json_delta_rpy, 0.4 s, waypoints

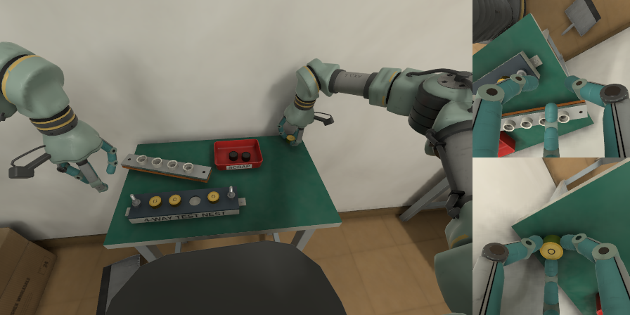R 635 -285 22, 15 0 -99, -47 88 -7, 27, tips 0 -21 147, 19 11 147, -19 11 147. L 442 260 127, 0 0 -100, 5 100 0, 39, tips 0 28 147, 24 -14 147, -23 -13 146. Base. Camera 106 -11 502, 68 -10 -72, -14 -99 0

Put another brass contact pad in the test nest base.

{"right": {"position": {"x": 0.5, "y": 0.0, "z": 17.5}, "grip": 0.07, "thumb": {"thumb_x": 0.0, "thumb_y": 13.9, "thumb_z": -6.0}, "index": {"index_x": -17.2, "index_y": -9.9, "index_z": -8.7}, "middle": {"middle_x": 14.8, "middle_y": -8.6, "middle_z": -8.0}}, "left": {"position": {"x": 0.1, "y": 0.0, "z": -0.1}, "thumb": {"thumb_x": 0.0, "thumb_y": 0.0, "thumb_z": 0.1}, "index": {"index_x": -0.5, "index_y": 0.1, "index_z": 0.1}, "middle": {"middle_x": 0.1, "middle_y": 0.1, "middle_z": 0.1}}, "base": {"forward": 0.1, "left": 0.0, "turn_left": 0.0}}
